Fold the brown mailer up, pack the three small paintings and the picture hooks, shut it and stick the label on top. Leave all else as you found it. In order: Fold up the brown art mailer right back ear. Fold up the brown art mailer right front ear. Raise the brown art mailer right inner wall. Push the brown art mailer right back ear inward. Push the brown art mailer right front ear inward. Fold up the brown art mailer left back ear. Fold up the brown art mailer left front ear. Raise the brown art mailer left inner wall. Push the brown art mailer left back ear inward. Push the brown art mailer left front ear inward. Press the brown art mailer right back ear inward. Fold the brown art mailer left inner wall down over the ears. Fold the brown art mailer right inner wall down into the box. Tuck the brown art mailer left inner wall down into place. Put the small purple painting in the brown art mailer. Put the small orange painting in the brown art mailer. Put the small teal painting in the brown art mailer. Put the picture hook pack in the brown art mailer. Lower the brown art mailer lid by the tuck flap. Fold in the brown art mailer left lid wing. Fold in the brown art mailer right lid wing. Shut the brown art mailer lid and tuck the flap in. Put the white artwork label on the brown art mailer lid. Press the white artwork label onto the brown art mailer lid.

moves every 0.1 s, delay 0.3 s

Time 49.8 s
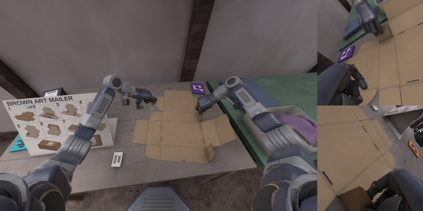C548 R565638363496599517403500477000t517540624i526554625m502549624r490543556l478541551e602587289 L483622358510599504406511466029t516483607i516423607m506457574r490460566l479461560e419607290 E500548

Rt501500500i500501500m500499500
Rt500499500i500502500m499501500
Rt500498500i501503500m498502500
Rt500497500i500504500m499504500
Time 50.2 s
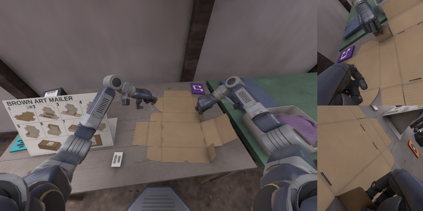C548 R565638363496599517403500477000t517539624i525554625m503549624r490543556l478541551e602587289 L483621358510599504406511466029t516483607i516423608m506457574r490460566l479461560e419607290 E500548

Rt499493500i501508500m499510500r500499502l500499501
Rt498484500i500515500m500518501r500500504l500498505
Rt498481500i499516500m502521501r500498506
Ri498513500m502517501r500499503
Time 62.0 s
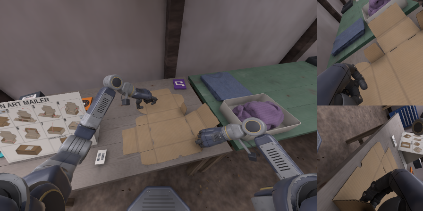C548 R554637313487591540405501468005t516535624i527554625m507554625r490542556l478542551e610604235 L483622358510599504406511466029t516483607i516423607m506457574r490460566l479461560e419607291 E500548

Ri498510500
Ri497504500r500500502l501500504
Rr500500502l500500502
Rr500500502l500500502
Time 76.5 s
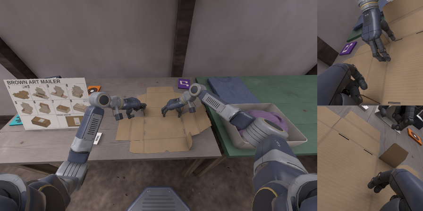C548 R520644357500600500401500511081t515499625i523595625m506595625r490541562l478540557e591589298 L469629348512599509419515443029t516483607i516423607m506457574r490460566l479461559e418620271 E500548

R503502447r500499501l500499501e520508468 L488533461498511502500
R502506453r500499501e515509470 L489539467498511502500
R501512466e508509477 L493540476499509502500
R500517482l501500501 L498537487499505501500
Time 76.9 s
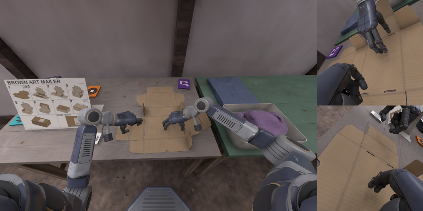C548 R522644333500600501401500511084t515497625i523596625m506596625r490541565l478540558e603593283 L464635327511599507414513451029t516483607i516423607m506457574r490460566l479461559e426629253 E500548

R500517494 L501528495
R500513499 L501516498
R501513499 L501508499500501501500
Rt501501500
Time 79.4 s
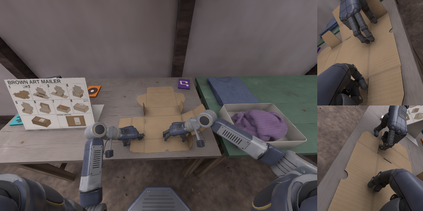C548 R522649322499600501401498512086t515496625i524596625m506598625r490540566l479539560e608599272 L466652319510599505409511461030t515484607i516423607m506457574r490460566l479461559e443633240 E500548

Rt500504500 L516480500503500493500t503496498
Rt500505500m502500502 L518481500502500492500
Ri499500500 L513484500501500494500t504496498
Rm502500503 L504486500t504496498
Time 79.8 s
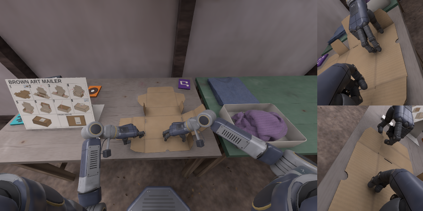C548 R522650322499600501401499512087t515495624i524596625m505596624r490540566l479539560e608599273 L468646320518598508410520461031t514485608i516423607m506457574r490460566l479461559e443633241 E500548

Rt501506501 L491498500
L478515499499499502500t499502501
Rm502498502 L479528499499499503500t498503501
R503515498498499498500m502497502 L490532500499499503500t498503501
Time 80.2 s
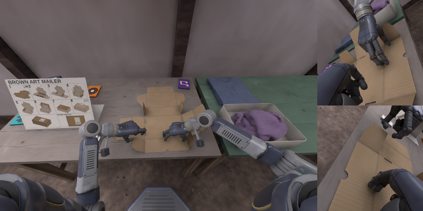C548 R522649322499600501401499512086t515496624i523597625m506598624r490540566l479539560e608599273 L471638319525596510412527462026t518481606i516423607m506457574r490460566l479461559e440633242 E500548

L502524501499498502500
Rt500505501m502496502 L511511502500497501500
L517503502500497501500
L520500502500496500500
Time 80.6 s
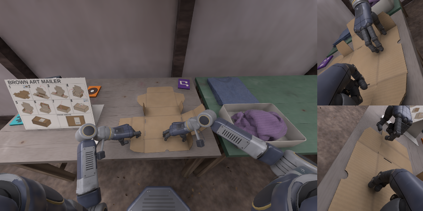C548 R522649322499600501401499512086t515497624i523597625m506599625r490540566l479539560e608599273 L464646319522597510411524461028t517482606i516423607m506457574r490460566l479461559e445633240 E500548

Rm501495502 L519493502500496499500
L516483502501495497500
L517479503502495497500
Rt500506502 L521480503502494497500t500501500
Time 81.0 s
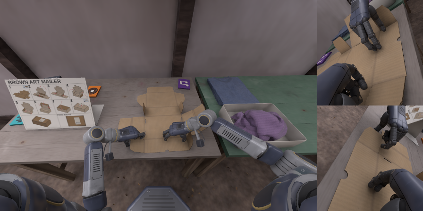C548 R522649322499600501401499512086t515497624i523597625m506598625r490540566l479539560e607599273 L468651320521597510413523457028t516483607i516423607m506457574r490460566l479461559e450633237 E500548

Rm502495503 L525486503501493499500
L528493503500491501500
Rm502495503 L528502504498489503500e510498492
Rm502494502 L527510505496488504500t500499500e508498493
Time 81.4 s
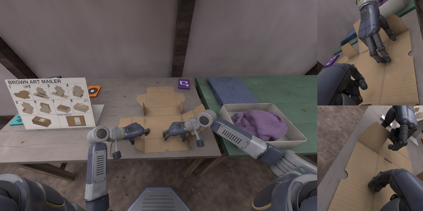C548 R522649322499600501401499512086t515496624i523597625m506598625r490540566l479539560e608599273 L478643321523596514418527450029t516483607i516423607m506457574r490460566l479461559e451632235 E500548

L524517505496487504500e510498491
Rt500507500 L519521504497488503500t501497499e514497488
L513519503497491503500e510498492
L508516502497494503500e502499498
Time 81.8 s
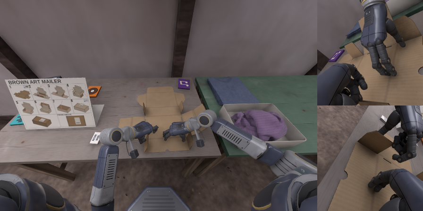C548 R522649323498600501401498512086t515497625i523597625m506597626r490540566l479539560e607599273 L489643323517597514426522437032t515486607i516423607m506455576r490460566l479461559e453632233 E500548

L503512501498497502500
L501506501
Rm501493501 L499497500500501500500
Rm501492501 L495487500501503499500t501501500
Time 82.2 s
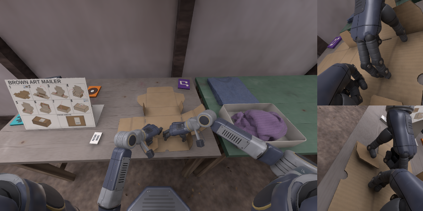C548 R521649323498600501401498512086t515497624i523597625m506598625r490540566l479539560e607599273 L494651324511599511434515426028t516483606i516423607m506457574r490460566l479461559e456631231 E500548

L488476500501505499500
Rt500508501 L479470499501506499500
L474469498500507500500t500501500
Rm501492502 L472471497499507501500
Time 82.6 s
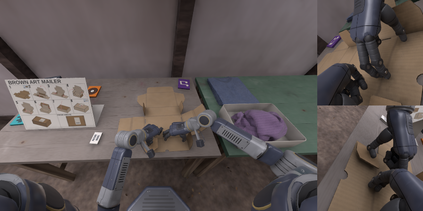C548 R521649322499600501401498513086t515496624i523597625m506598625r490540566l479539560e607599273 L494649323511599511433515427028t516483606i516423607m506457574r490460566l479461559e454632232 E500548

Rm502491502 L473474497498507501500e455496528
Rt500509501 L477477498499507501500
L484484498500506501500
L494493499
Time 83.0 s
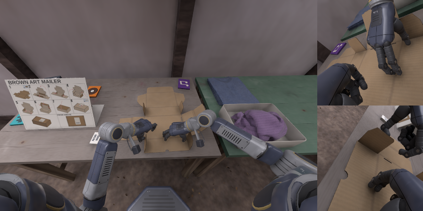C548 R521650322499600501401499512086t515496624i523597625m506598625r490540566l479539560e607599273 L484636322511599510426515434029t516483607i516423607m506457574r490460566l479461559e440633242 E500548

Rt500510501m501491502
Rm501490502
hold
R503511498t500510502 L495500504499502500500
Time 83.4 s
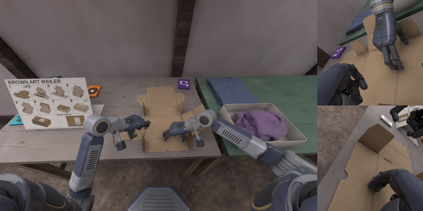C548 R522649322499600501401498512086t515496624i523597625m506598625r490540566l479539560e608599273 L477629321511599509421514440029t516483607i516423607m506457574r490460566l479461559e429630249 E500548

R503505498 L487500511499505500500
R501497502t500510502m501489502 L475499520499509501500
R497488509m501489502 L465498527499513502500
R488486523t500498499m500495500e490488529 L460501528500514501500
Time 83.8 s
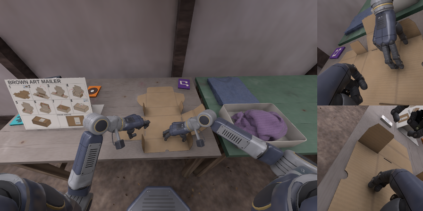C548 R522649322499600501401499512085t515498624i523597625m506598625r490540566l479539560e607598273 L475629323511599508420514442029t516483607i516423607m506457574r490460566l479461559e427630250 E500548

R479491537t500493499m499506499e479489540 L460509525500513501500
R477499543500499500500t500492498m499508498e472493540 L460519521500511501500
R478505541t500494499m499508498e470496534 L461527517500509500500
R484512530m500504499e476500523 L464532513500507500500
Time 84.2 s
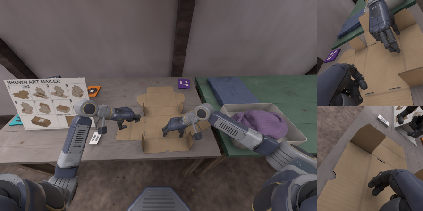C548 R518645329500600499401500511073t515505625i523597625m507587627r490540566l479539560e605596278 L460629333510599505410511457029t516483607i516423607m506457574r490460566l479461559e413623260 E500548

R492517514 L470535510500506500500
R498517504 L481534507501505500500
R502515500 L493531503
R503515499 L500525501
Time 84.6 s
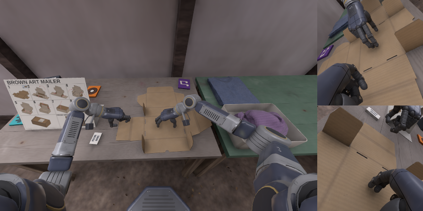C548 R510649344501600499401501510084t515498624i523597625m506596625r490540566l479539560e594594292 L444641340511599502405511469029t516483607i516423607m506457574r490460566l479461559e408618262 E500548

Rm498504502 L502516502
Rt500502501i501500500m498505502 L502507502
Rm498506502
Rm498507502
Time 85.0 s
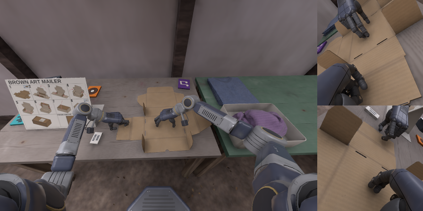C548 R509650346499600500401499511084t515496624i523596625m507593624r490540566l479539560e592595294 L440654343511599503405512473029t516483607i516423607m506457574r490460566l479461559e409619264 E500548

R503516500
Rt501503500m498508502 Lt499500500
Rm498509503
Rm497510503 L504503501t499501500
Rt501504501m497511503 L508503501
R503516500 L511503501e500500500
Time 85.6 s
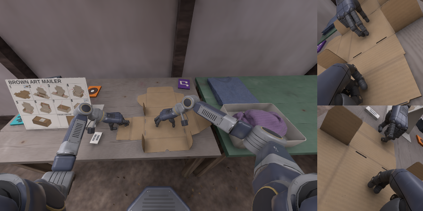C548 R509649346499600500401499510084t515496624i524596625m507593624r490540566l479539560e592595295 L440654343510599503404511472029t516483607i516423607m506457574r490460566l479461559e409619264 E500548

Rm497512502 L511503501
Rm497512502 L509503501
Rt501504501m496513501 L509503501t501498500
Rm496514501 L508500501
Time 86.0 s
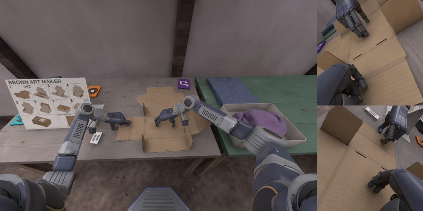C548 R509649346498600501401498510083t515497624i524596625m507593625r490540566l479539560e592596294 L442654343510599503404511472030t515485607i516423607m506457574r490460566l479461559e409619264 E500548

Rm496515501 L508496501t502496499
Rm497514501 L508491501500500497500t502495498
L509487500500500496500t502494497
Rt499506501m498511501 L512483500501500495500
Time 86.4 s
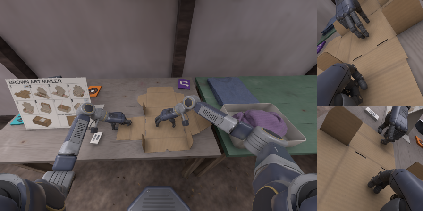C548 R510649346498600501401498510084t515496624i524596625m506594625r490540566l479539560e593596294 L444653344510599503404510472032t515487608i516423607m506457574r490460566l479461559e410619264 E500548

L515480500501501494500t502493496
L519479501501501493500t502492496
Rt499507501m499510501 L524480501501500492500t502491495
L527483501501500492500
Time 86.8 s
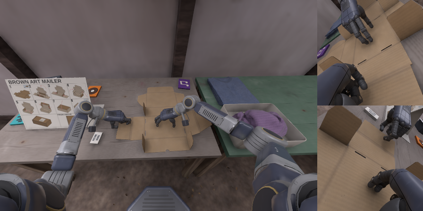C548 R510649346498600501401498510086t516496624i524596625m505598625r490540566l479539560e593596294 L445648344514599504405515472033t515487609i516423607m506457574r490460566l479461559e410619264 E500548

L527489501501500493500
L517492501501500495500
Rt499506500m499508500 L502491501t501502500
Rm499507500 L484504500499500500500t500503501
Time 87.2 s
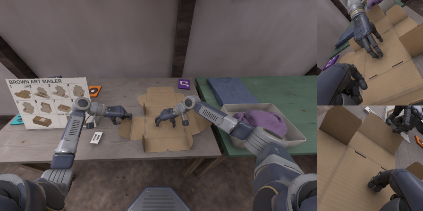C548 R510649346498600501401498511086t515496624i524596625m505598626r490540566l479539560e593596294 L450638344523597507407524473025t516480605i516423607m506457574r490460566l479461559e410619266 E500548

Rm499506500 L468528499499500503500t499505502e495500491
Rm499505500 L470542498499500504500t499505502e498502489
Rm499504501 L484542499499500504500
Rt498505501m499504501 L499530501499500503500
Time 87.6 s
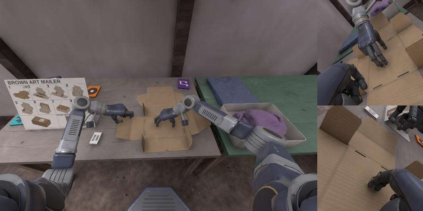C548 R509649346499600500401499511085t516498624i524596625m506600625r490540566l479539560e592595294 L451635344526596507407527474024t517478604i516423607m506457574r490460566l479461559e409619266 E500548

Rm499503502 L510516502t500501500
L516505502500500500500t500501500
Rt497506501m499503502 L520501502500500497500
Rm500503502 L517496502500500496500
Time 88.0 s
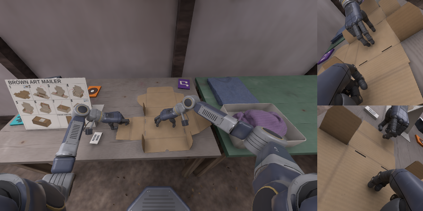C548 R510649346499600501401499511086t516497624i524596625m506599625r490540566l479539560e592595294 L443652343521598506406522473028t516483606i516423607m506457574r490460566l479461559e410620262 E500548

Rm500502502 L510488501501500497500
Rt497507501 L507478501501500497500t500501500
L508471501501500496500
Rm499502502 L513465502501500495500
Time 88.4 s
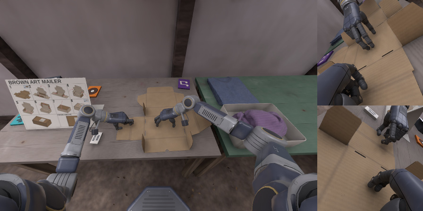C548 R509649346498600501401498511086t516496624i524596625m506598625r490540566l479539560e592596294 L450651344523597506407524473029t516483607i516423607m506457574r490460566l479461559e412622263 E500548

Rm499501502 L519460503501500495500t500499500e495495508
Rt496508501 L527461503501500495500e496494511
L534464503501500495500e500495512
Rm500500502 L539470503501500496500
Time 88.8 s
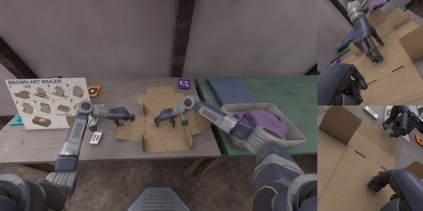C548 R509649346498600501401498511086t516496624i524596625m506598625r490540566l479539560e592596294 L454639344529595508408530474029t516484607i516423607m506457574r490460566l479461559e412621264 E500548

L542477503501500497500t500501500
Rt496509501 L543485504501500497500
Rm500499502 L543491504
L538496503500500497500
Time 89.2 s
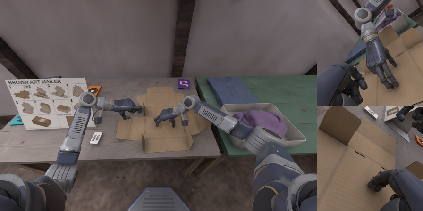C548 R509649346498600501401498511086t516496624i524596625m506598625r490540566l479539560e592596294 L468623345535593510410536474028t516483607i516423607m506457574r490460566l479461559e411618270 E500548

L530501502501499497500
Rm500498502 L520496502500499499500e503497508
Rt495510501 L512483502500500502500e496488516
L500474501499500505500
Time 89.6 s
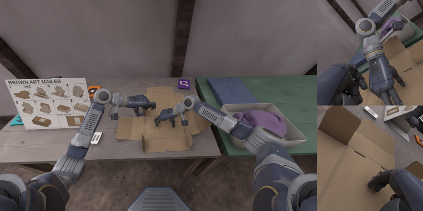C548 R509649346498600501401498511086t516496624i524596625m506598625r490540566l479539560e592596294 L486618346538592510411539475029t516484607i516423607m506457574r490460566l479461559e416618276 E500548

Rm500497502 L488472500497500509500
L486480500497500508500
L493491501
Rt495511501 L498499501
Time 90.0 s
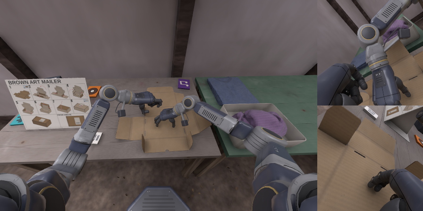C548 R509650346498600501401498511086t516496624i524596625m506598625r490540566l479539560e592596294 L492612346535593510411537474029t516484607i516423607m506457574r490460566l479461559e415614282 E500548

Rm499496502
hold
hold
Rt495512501m500495502
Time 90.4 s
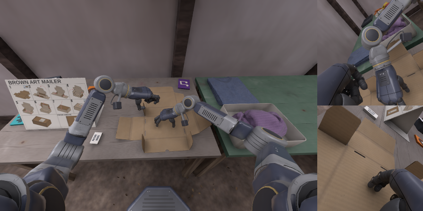C548 R509650346498600501401498512086t516496624i524596625m506598625r490540566l479539560e592596294 L488607346529596508408530473029t516484607i516423607m506457574r490460566l479461559e413608287 E500548

L499501502
Rt494512501
hold
Rt494513501m500494502
hold
L497501500
Rm500493502 L488503500500500502500
L476506499499500503500
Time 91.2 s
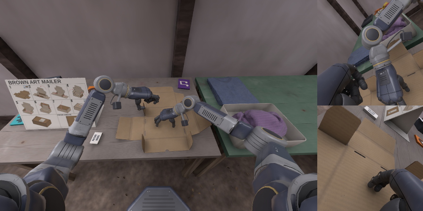C548 R509650346498600500401498512086t515496624i524596625m506598625r490540566l479539560e592596294 L488607346529595508408530473029t516484607i516423607m506457574r490460566l479461559e413609287 E500548

Rt494514501 L463510499499500504500
L453512498498500505500e483500485
Rm500492502 L450513497498500506500e482498485
L449513498498501507500
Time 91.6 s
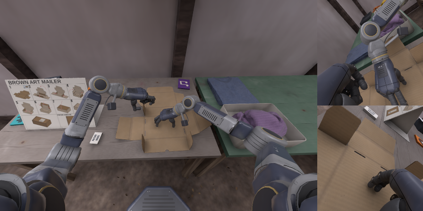C548 R509650346498600500401498512086t515496624i524596625m506598625r490540566l479539560e592596294 L480608346526596507407527473029t516484607i516423607m506457574r490460566l479461559e411609285 E500548

Rt494514501 L449513498498501507500
L452515498498500506500
L459521498498500505500
Rt497512500 L469530499498500504500
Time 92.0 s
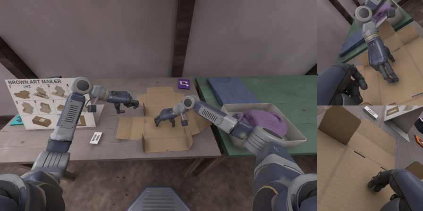C548 R509649346498600501401498512085t514497624i524596625m506597625r490540566l479539560e593596294 L458614344517598505405518473029t516484607i516423607m506457574r490460566l479461559e404609278 E500548

L481541500e502510484
Rt499509500m500493501 L491549500e507514483
Rt500508501 L496553500e511516484
Rt500506501 L498551501e512515487
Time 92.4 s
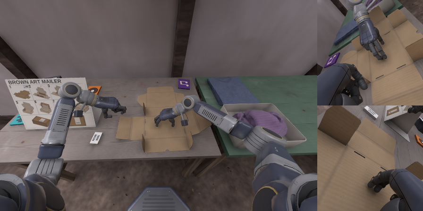C548 R509649346499600501401499511081t512500624i524596625m506596625r490540566l479539560e593595294 L441625343511599503405512473029t516484607i516423607m506457574r490460566l479461559e401610272 E500548

Rt502505501 L501543501e510511491
Rt502504501 L504533500
Rt503504501m499494502 L503520500
Rt503503501 L503509501
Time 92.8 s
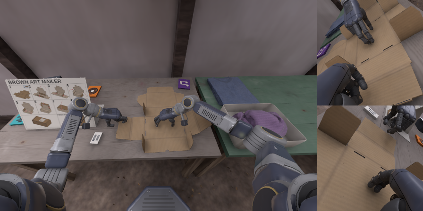C548 R509649346499600501401499511080t511501624i524596625m507596625r490540566l479539560e592595294 L439647343511599502404511473029t516484607i516423607m506457574r490460566l479461559e405616265 E500548

Rt504502501m499495502 L502504501
Rt505501501
L502504501500500500500i500499501
Rt506500500
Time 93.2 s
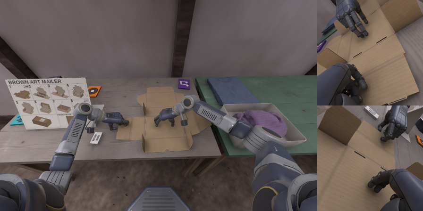C548 R509649346499600501401499511080t511501625i524596625m506595625r490540566l479539560e592595295 L440654343511599503404511473029t516484607i516423607m506457574r490460566l479461559e408618264 E500548

Rt507499500m499496501 L503503501t500499500
Rt508498500 L507503501
Rm499497501 L511503501t499499500
Rt509498500 L513503501
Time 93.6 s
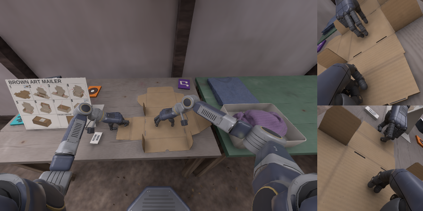C548 R509649346499600501401499510080t512501625i524596625m506595625r490540566l479539560e592595295 L440654343510599503404511473029t516484607i516423607m506457574r490460566l479461559e408618264 E500548

Rt509497500m499498502 L512503501
Rt510497500 L510503500
Rm499499502 L509502500t501499500
Rt510497500 L509498500
